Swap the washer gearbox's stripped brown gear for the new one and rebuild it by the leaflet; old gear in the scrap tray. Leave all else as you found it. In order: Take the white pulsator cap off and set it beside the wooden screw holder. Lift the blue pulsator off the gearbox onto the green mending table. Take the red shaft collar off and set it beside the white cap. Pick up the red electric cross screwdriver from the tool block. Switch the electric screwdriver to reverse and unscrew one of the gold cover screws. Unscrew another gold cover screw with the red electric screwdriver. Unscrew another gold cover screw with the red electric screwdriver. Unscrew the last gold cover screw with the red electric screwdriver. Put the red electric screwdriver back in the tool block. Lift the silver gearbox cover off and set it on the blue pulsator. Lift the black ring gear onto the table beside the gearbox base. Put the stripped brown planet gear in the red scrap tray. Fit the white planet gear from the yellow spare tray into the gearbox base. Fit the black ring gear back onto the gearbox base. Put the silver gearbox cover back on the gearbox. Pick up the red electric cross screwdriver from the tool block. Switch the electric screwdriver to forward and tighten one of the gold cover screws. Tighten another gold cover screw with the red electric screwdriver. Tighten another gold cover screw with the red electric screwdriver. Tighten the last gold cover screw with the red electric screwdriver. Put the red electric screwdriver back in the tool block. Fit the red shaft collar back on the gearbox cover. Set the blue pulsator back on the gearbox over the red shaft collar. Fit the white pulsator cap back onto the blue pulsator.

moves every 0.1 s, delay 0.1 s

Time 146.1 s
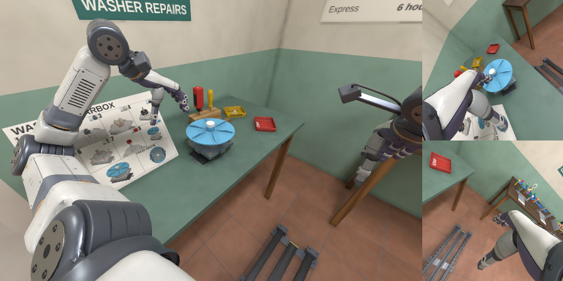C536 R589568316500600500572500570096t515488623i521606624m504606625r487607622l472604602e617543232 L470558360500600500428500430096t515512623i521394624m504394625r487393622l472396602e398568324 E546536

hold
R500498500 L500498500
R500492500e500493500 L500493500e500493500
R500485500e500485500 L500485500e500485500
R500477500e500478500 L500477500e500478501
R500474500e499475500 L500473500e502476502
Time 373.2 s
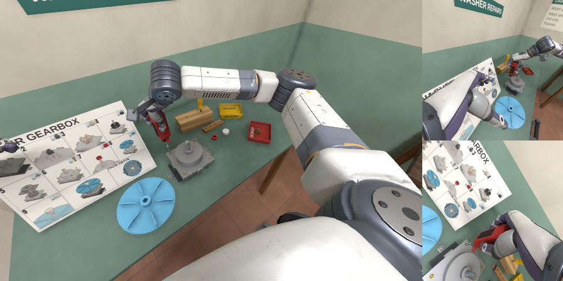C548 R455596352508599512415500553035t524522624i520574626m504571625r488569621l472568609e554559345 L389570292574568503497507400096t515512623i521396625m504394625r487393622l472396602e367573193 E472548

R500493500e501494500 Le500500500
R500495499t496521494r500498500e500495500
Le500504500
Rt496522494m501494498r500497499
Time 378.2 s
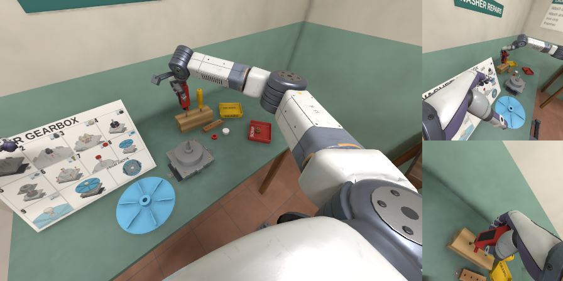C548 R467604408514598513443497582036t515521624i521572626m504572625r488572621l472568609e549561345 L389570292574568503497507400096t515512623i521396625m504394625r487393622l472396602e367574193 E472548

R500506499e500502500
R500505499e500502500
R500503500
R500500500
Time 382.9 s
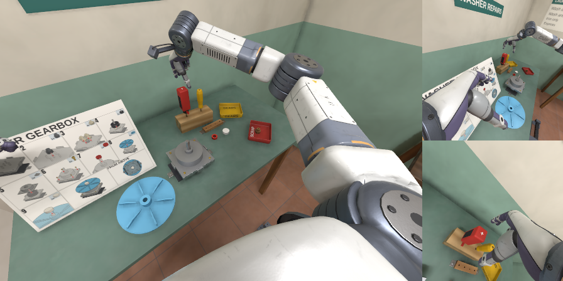C548 R474582404512599511448497585086t515496624i524594627m507598625r491540567l479539560e553551346 L389570292574567503497507400096t515512623i521396625m504394625r487393622l472396602e367574194 E472548

R541533480496508505500t500512500i500492499m500487500
R535541482496507504500t500512500i500488500m500488500e540515490
R529545485497506503500t500512500i500487500m500488500
R525549487497505503500t500504500i500499500m500499500
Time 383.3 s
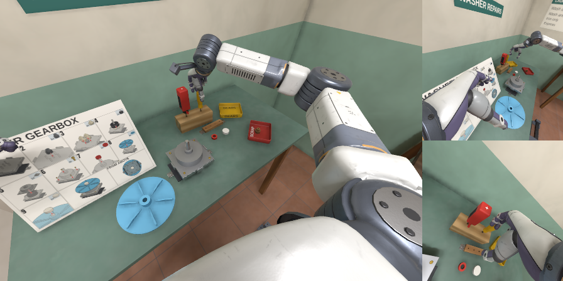C548 R488596397506600506457498590058t515511624i524583625m507583625r491540566l479539560e572558342 L389570292574568503497507400096t515512623i521396625m504394625r487393622l472396602e367574193 E472548

R522551488498504503500t501512499i499496500m500495499r499500498l500500498
R521552490498504502500t500499500i500499500m500499500r499500500l500499500
R519552491498504502500t501510499i500492499m499493499r500500498l500500499
R518552491498504502500t500498500i500497500m500498501r500500501l500500501
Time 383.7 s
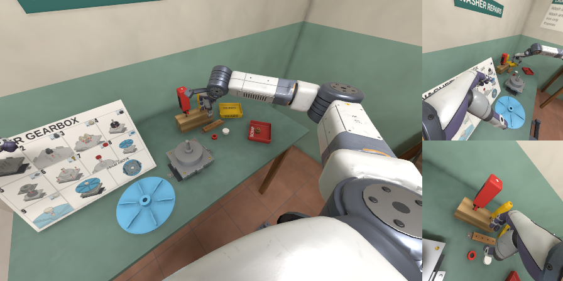C548 R497615392503600503463499593046t515518624i523579625m507578625r490540566l479539559e582565338 L389570292574568503497507400096t515512623i521396625m504394625r487393622l472396602e367574193 E472548

R517550491498503502500t500509499i500496500m500497500r500500499l500501500e513514491
R515542492499503502500t499496501i500501501m500501501r500500501l500500501e511511492
R511532495i500501500e508508494
R506519497
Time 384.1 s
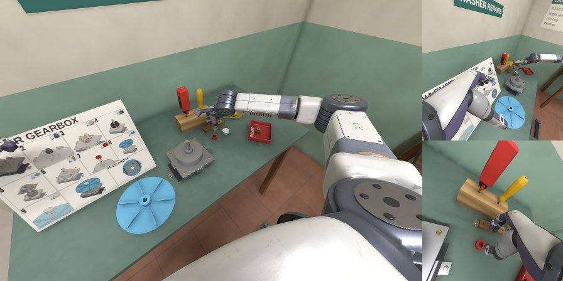C548 R503633389500600501467499594040t515521624i524576626m506576625r490540566l478539559e587571334 L389570292574568503497507400096t515512623i521396625m504394625r487393622l472396602e367574193 E472548

hold
hold
hold
hold
hold
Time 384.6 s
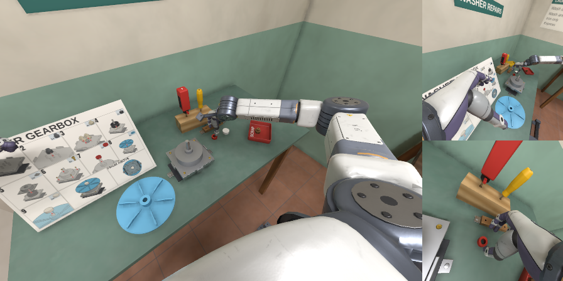C548 R504636388500600501467499594044t514517625i523577625m506576626r490540566l478539560e588572333 L389570292574568503497507400096t515512623i521396625m504394625r487393622l472396602e367574194 E472548

R501508500
R502515500
R502521500
R501520500t501506500i500495500m500495500
R500519500
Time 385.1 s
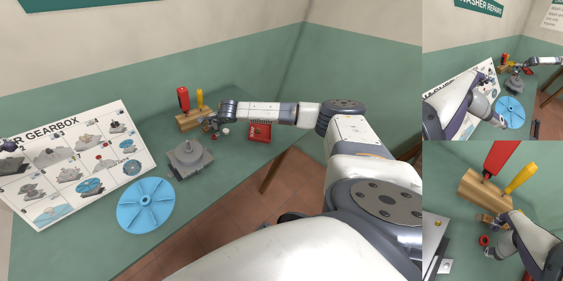C548 R505641389500600501467499594044t514517625i523577625m506576626r490540566l478539560e588574333 L389570292574568503497507400096t515512623i521396625m504394625r487393622l472396602e367574194 E472548

R500517500t500507499m500495499
R500511500t500506499i500496500m500495499
Rt500505500i500496500m500495500
Rt500503500i500496500
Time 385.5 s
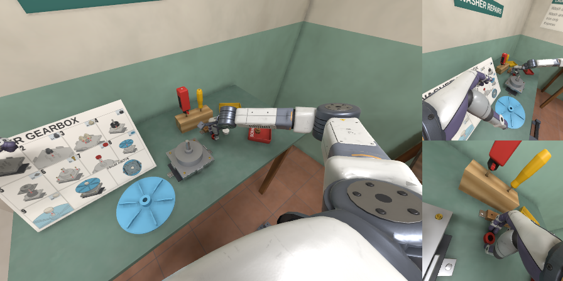C548 R505647388500600501467500594031t515525624i523571625m506571625r490540566l478539560e587577333 L389570292574568503497507400096t515512623i521396625m504394625r487393622l472396602e367574194 E472548

Rt500503500i500496500m500496500
Rt500504500i500496500m500495500
Rt500499500i500496500m501500500
Ri500495500m500501500
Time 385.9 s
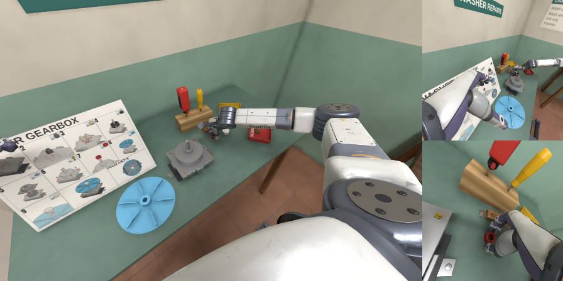C548 R505648389500600501467499594024t515527625i524566625m506566625r490540566l478539560e587577333 L389570292574568503497507400096t515512623i521396625m504394625r487393622l472396602e367574194 E472548

Rt500505499i500499500m500498499
Rt501511497i500498499m500495498r500500497l501501498
R500498500t501509498i500500499m500496499
R500495500i499498499r500500497l501500497
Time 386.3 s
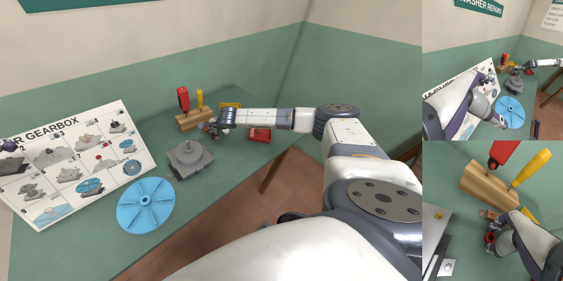C548 R505647389500600501467499594023t515527624i524565626m506566625r490540566l479539559e587577333 L389570292574568503497507400096t515512623i521396625m504394625r487393622l472396602e367574194 E472548

R499484499t500507499i499497499m500495499r500500497l500500498
R497471496t500508498i499496499r500500497l500500498
R493459490500499500500r500500497l500500498e504484502
R487456482499496500500t501509498r500500497l501501498e503482503
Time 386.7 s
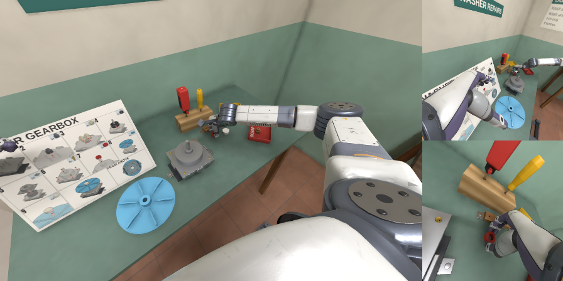C548 R505642388500600501467499594023t515528624i523565625m507566626r490540562l479540556e588575333 L389570292574568503497507400096t515512623i521396625m504394625r487393622l472396602e367574193 E472548

R482457474499493500500l501501498e501484503
R478460469499492500500t501510498i500496499m499494498r500501497l500501498e498487504
R476462466500491500500l500500498
R475465465500491500500t501511497i499495499m499493497l500500498
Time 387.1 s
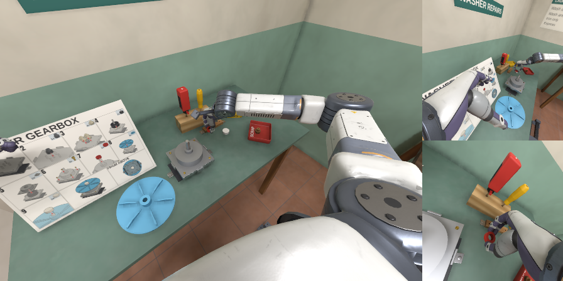C548 R498625379500600500460500592022t515528624i524565625m507566626r490540559l479541553e589569334 L389570292574568503497507400096t515512623i521396625m504394625r487393622l472396602e367574194 E472548

R475466464500490500500t501512497r499501499l500501498
R475467464499489500500
R474472462499489500500r500501499
R472480461499490500500
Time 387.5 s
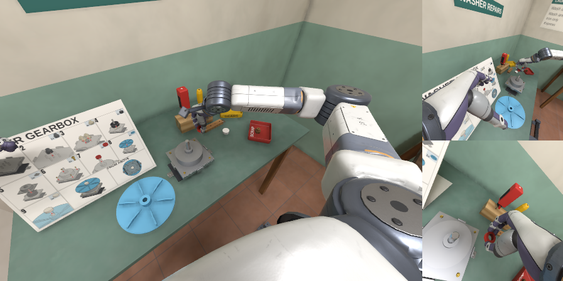C548 R489612365500600501449499586022t516529624i523565625m506566625r490541557l478542551e585566337 L389569292574568503497507400096t515512623i521396625m504394625r487393622l472396602e367574194 E472548

R474491464500492500500e479498509
R480502473500494500500t500511497r499502499e483499507
R489507483500496500500e490502503
R495505492499498500500
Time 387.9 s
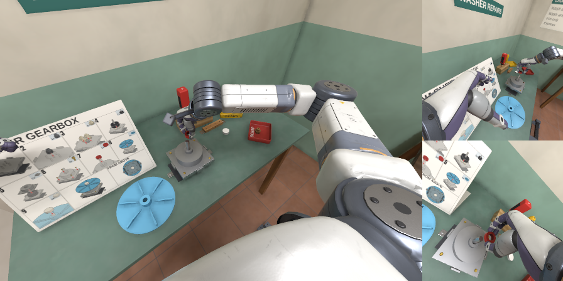C548 R479607352500600501439499579022t516529624i523565625m506565625r490542556l478542551e578565340 L389570292574568503497507400096t515512623i521396625m504394625r487393622l472396602e367574194 E472548

R499501498
hold
hold
hold
R500501500
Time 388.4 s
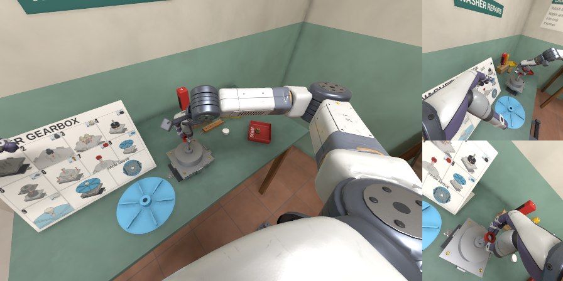C548 R478609350500600500438500578022t515529624i523565625m506565625r489543556l478542551e577566340 L389570292574568503497507400096t515512623i521396625m504394625r487393622l472396602e367574193 E472548

R501503500
R501505499
R501506499
R501507500
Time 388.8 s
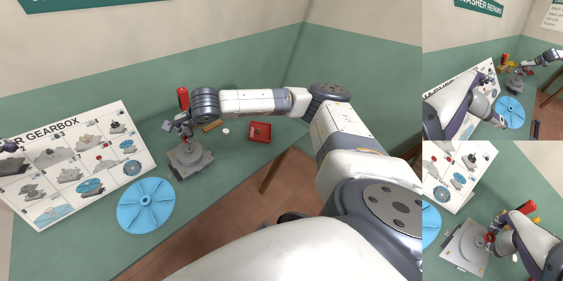C548 R478610349500600500438500578022t515529624i523565625m506565625r489543556l478542551e577566340 L389570292574568503497507400096t515512623i521396625m504394625r487393622l472396602e367574193 E472548

R500507500
R500506500
R500506500
R500506500
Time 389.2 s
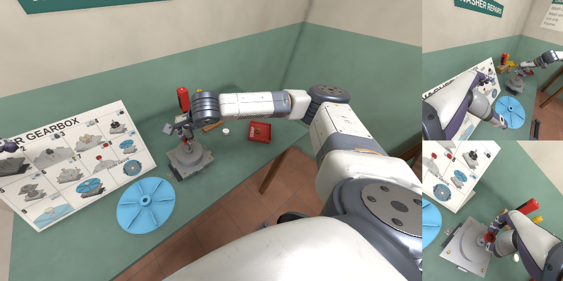C548 R478613349500600500438500578022t515529624i523565625m506565625r489543556l478542551e577568340 L389570292574568503497507400096t515512623i521396625m504394625r487393622l472396602e367574193 E472548

R500507500
R500507500t499511497
R500506500
R500505500
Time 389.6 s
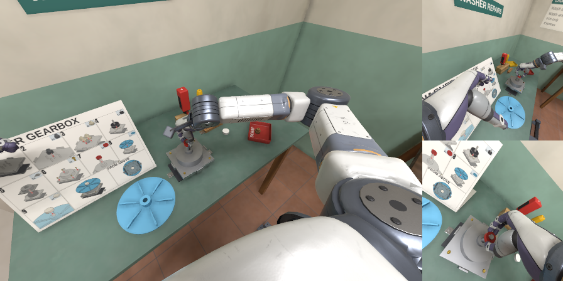C548 R478615349500600500438500578022t515528624i523565625m506566625r489543556l478542551e577569339 L389570292574568503497507400096t515512623i521396625m504394625r487393622l472396602e367574193 E472548

R500506500
R500506500
R500506500
R500506500
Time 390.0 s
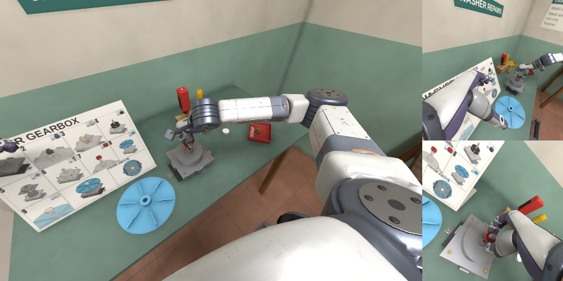C548 R478617349500600500438500578022t514528624i523565625m506566625r489543556l478542551e577570339 L389570292574568503497507400096t515512623i521396625m504394625r487393622l472396602e367574193 E472548

R500506500
R500506500
R500506500
R500507500
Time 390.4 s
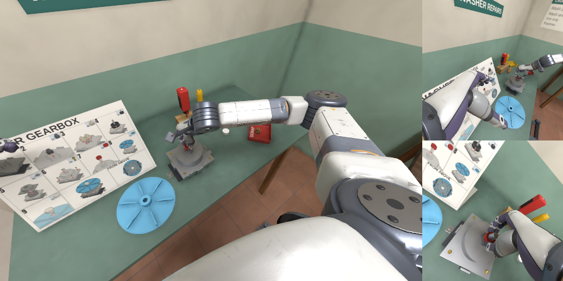C548 R478620349500600500438500578022t514528624i523565625m506566625r489543556l478542551e577571339 L389570292574568503497507400096t515512623i521396625m504394625r487393622l472396602e367574193 E472548

R500507500
R500506500
R500506500
R500505500
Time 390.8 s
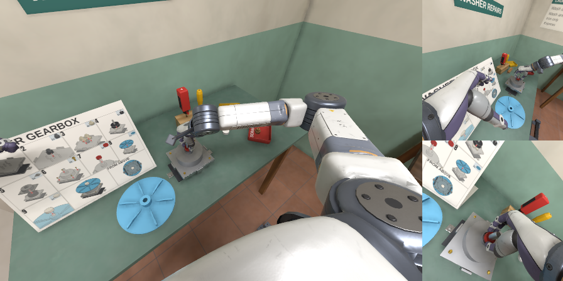C548 R478622349500600500438500578022t514528624i523565625m506566625r489543556l478542551e577572339 L389570292574568503497507400096t515512623i521396625m504394625r487393622l472396602e367574193 E472548

hold
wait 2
R500502500500501500500t500506498i500498499m500497499
Rt500501500i500501500m500500501
Rt500498500i500502500m500502500
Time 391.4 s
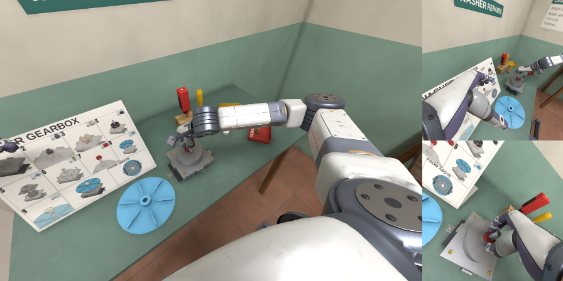C548 R478623350500600500438500579022t514528624i523564625m506565625r489543556l478542551e577573339 L389570292574568503497507400096t515512623i521396625m504394625r487393622l472396602e367574194 E472548

R501501500t500496500i500504500m500504500
R501497500500499500500t500489500i500511500m500511499r500499502l500499501
R500490500t501490500m500510500r501496504l501497503
R499474500t501493500m500507500r500499505l500499504e499484504
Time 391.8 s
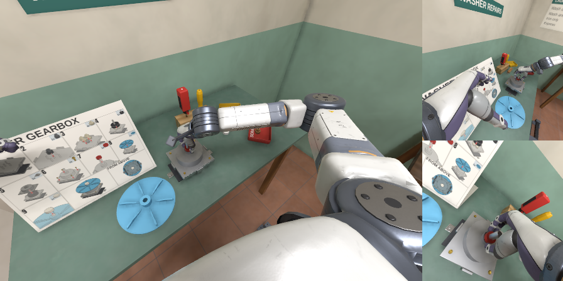C548 R478623349500600500438500579032t514523624i523569625m506570625r489543556l478542551e577573338 L389570292574568503497507400096t515512623i521396625m504394625r487393622l472396602e367574193 E472548

R497460497t501496500i500504500m500503500r500499503l500499503
R487460486500495499500t500495500i500505500m500505500r500501505l500500506
R475471472500490499500
R467493462500488500500
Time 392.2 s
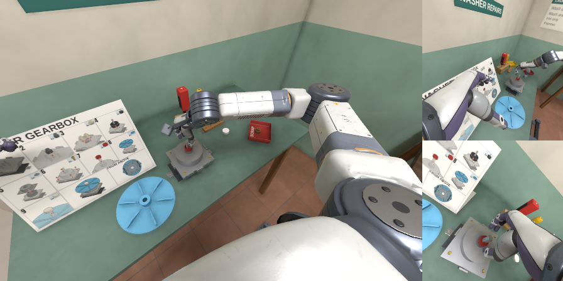C548 R476610348500600500437500577048t515515624i523578625m506579625r490541561l478540556e575566340 L389569292574568503497507400096t515512623i521396625m504394625r487393622l472396602e367574194 E472548

R463511457500487500500r500500502
R463526456499486500500e460516505
R464531459500485500500r500499501e460517502
R465534460500486500500r500499501
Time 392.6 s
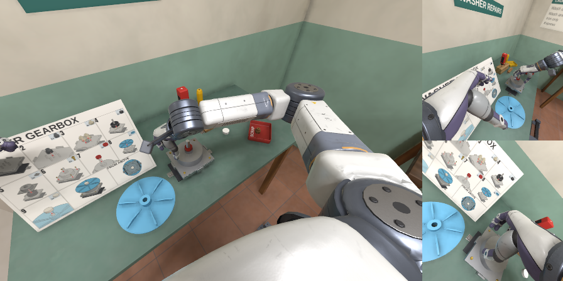C548 R463611332500600500424500565054t515512624i523581625m506582625r490541565l478540559e561569344 L389569292574568503497507400096t515512623i521396625m504394625r487393622l472396602e367574194 E472548

R465534459500486500500
R466535460499487500500
R467533461500487501500
R472529467500489501500e468518492
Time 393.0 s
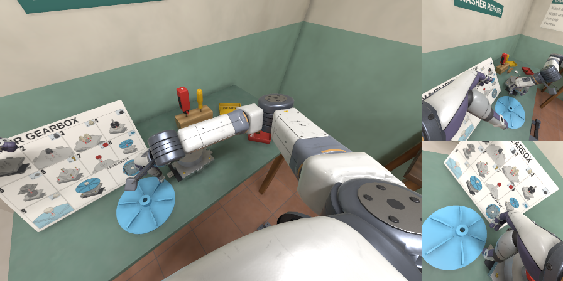C548 R450625317501600500413501550054t515512624i523581625m506582625r490540566l478540559e545578343 L389570292574568503497507400096t515512623i521396625m504394625r487393622l472396602e367574194 E472548

R478522475500492501500
R488513486500495500500
R496505494500498500500
hold
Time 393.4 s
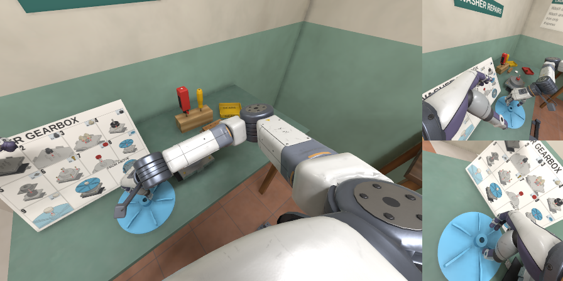C548 R441634306500600500408500539054t515512624i523581625m506582625r490540566l478540559e535583340 L389569292574568503497507400096t515512623i521396625m504394625r487393622l472396602e367574194 E472548

hold
hold
R500507500
R500514500
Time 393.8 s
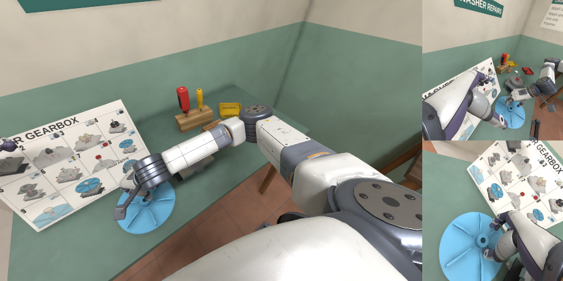C548 R441634306500600500408500539054t515512624i523581625m506582625r490540566l478540559e535583340 L389569292574568503497507400096t515512623i521396625m504394625r487393622l472396602e367574194 E472548

R500519500
R500520500t500505500i500495500m500496500
R501520500
R501518500t500505500i500495500m500496500
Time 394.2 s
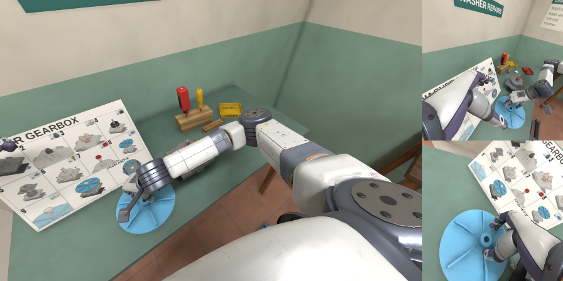C548 R440640306500600500408500539053t515513624i523580625m506581625r490540566l478540559e536587338 L389569292574568503497507400096t515512623i521396625m504394625r487393622l472396602e367574194 E472548

R500511500t500504500i500496500m501496500
Rt500504500i500496500m501496500
Rt500504500i500496500m500496500
Rt500504500i500496500m500496500
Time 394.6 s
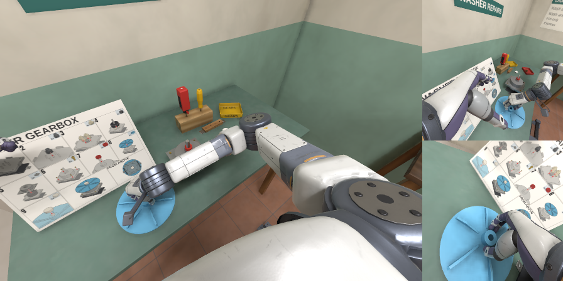C548 R441645306500600500408500539041t515518624i523574625m507575625r490540566l478540559e536589337 L389569292574568503497507400096t515512623i521396625m504394625r487393622l472396602e367574194 E472548

Rt500504500i500496500m500496500
Rt500499500i500496500m500496500
Ri500496500m500496500
Ri500501500m500496500
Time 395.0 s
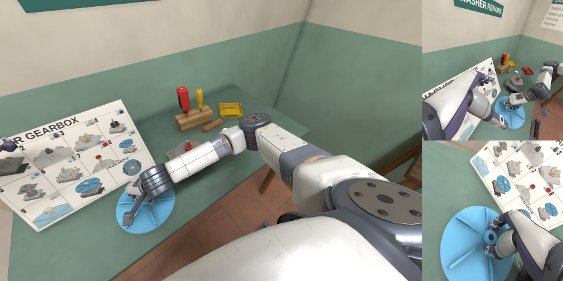C548 R441645306500600500408500539034t515521625i523570625m506571625r490540566l478540559e536589337 L389569292574568503497507400096t515512623i521396625m504394625r487393622l472396602e367574194 E472548

Rm500496500
Rm500496500
Rt500505500i500498500m500499500
Rt501510499i500495500m500498499r500500498l501500498
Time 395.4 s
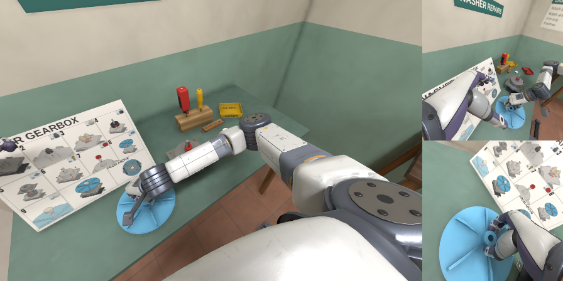C548 R441645306500600500408500539035t515519625i523570625m506566625r490540566l478540559e536589337 L389569292574568503497507400096t515512623i521396625m504394625r487393622l472396602e367574194 E472548

Rt501511498i500495499r500500497
Rt501511498i500495499m500494498l501500497
Rt501512498i499494499m499493498r500500497
Rt501513497i499493498m499492497r500500497l501500498
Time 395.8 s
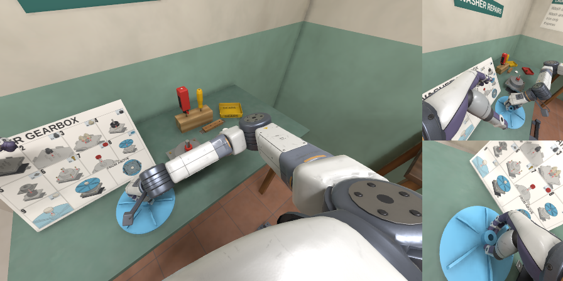C548 R441645306500600500408500539031t515522624i524568625m507567625r490540563l479540557e536589337 L389569292574568503497507400096t515512623i521396625m504394625r487393622l472396602e367574194 E472548

Rt501514497i499493498m499492497l500500498
R500496500r500500497l500500498
R501490500m500493498l500500498e499492503
R501475500t501515497i499493499m500492498r500501497l500501498e499484506
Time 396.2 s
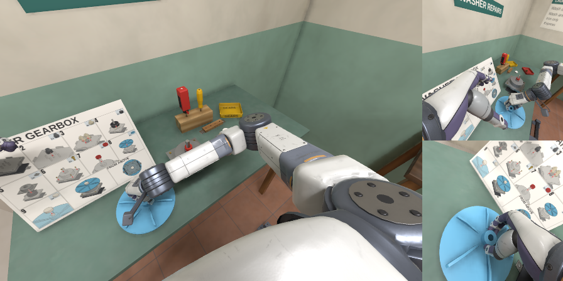C548 R441644306500600500408500539030t515522624i524567625m506566625r490540560l479540554e536589337 L389569292574568503497507400096t515512623i521396625m504394625r487393622l472396602e367574194 E472548

R502461502l500501498e500477509
R504448505500502500500t500516496i499492498m500492497r500501498l500501498e501471511
R508445509500503500500t501518495i499491497m500491496r500501498
R514447516500505500500t501520495i499490497m500490496l500501499
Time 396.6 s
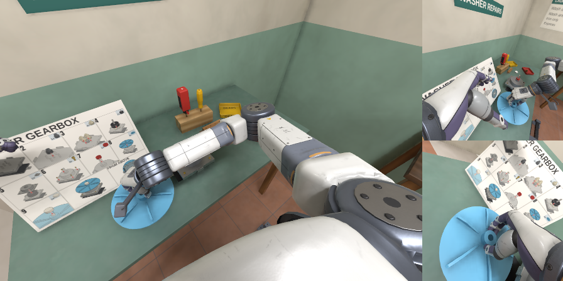C548 R442629307500600500408500540029t515522624i523567625m506566625r490541557l478541552e536582340 L389570292574568503497507400096t515512623i521396625m504394625r487393622l472396602e367574194 E472548

R520453524500507500500r499501499
R526461531500510500500r499502499
R530466536500512500500
R534473539499513500500e540480503
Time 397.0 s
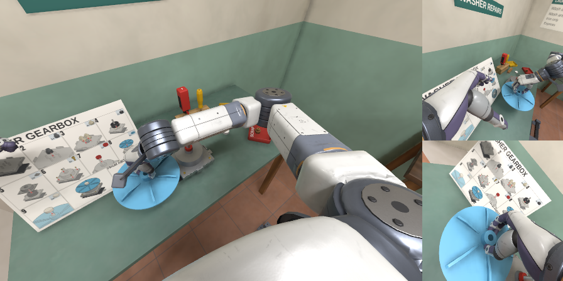C548 R450612317500600500413500550029t515522624i524567625m506566625r490543556l478542551e544572344 L389570292574568503497507400096t515512623i521396625m504394625r487393622l472396602e367574193 E472548

R535479541500514499500e541483501
R537485543500514500500e543488497
R537491544500515500500e543491495
R537496544500516500500
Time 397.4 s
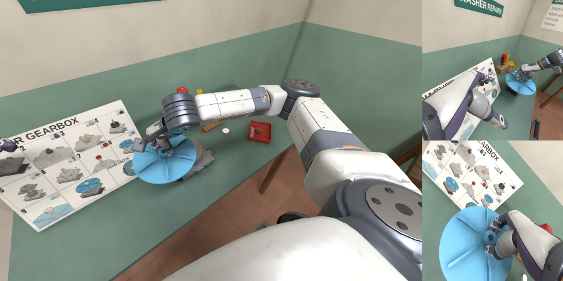C548 R464604333500600500424500565029t515522624i524567625m506566625r490543556l478542551e560566344 L389570292574567503498507400096t515512623i521396625m504394625r487393622l472396602e367574193 E472548

R535499541500516499500
R528504533500512499500
R520507523
R511506512500502500500
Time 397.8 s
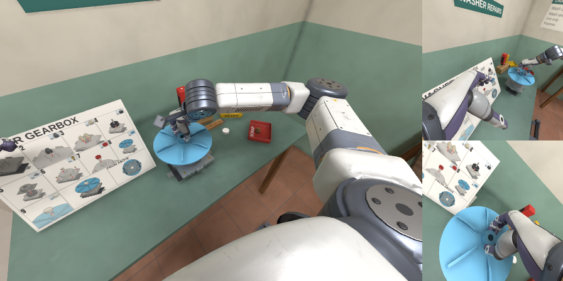C548 R476604347500600500437500578029t515522624i524567625m506566625r490543556l478542551e573564341 L389569292574568503497507400096t515512623i521396625m504394625r487393622l472396602e367574194 E472548

R504503505
hold
hold
hold
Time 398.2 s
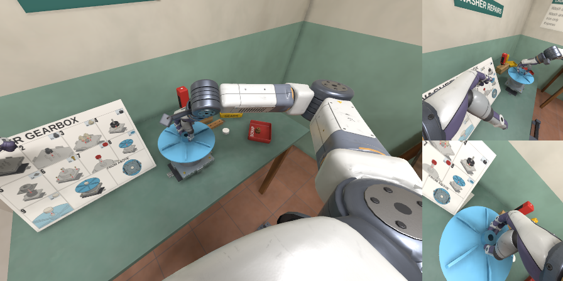C548 R478606350500600500438500578029t515522624i524567625m506566625r490543556l478542551e577565340 L389569292574568503497507400096t515512623i521396625m504394625r487393622l472396602e367574194 E472548

hold
R500500500
R500502501
R500504501
R501505500
R501505500
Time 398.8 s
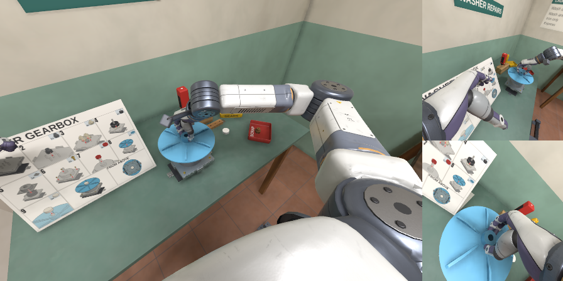C548 R478606350500600500438500578029t515522624i524567625m506566625r490543556l478542551e577565340 L389569292574568503497507400096t515512623i521396625m504394625r487393622l472396602e367574194 E472548

R500505500
R500505500
R500506500
R500506499
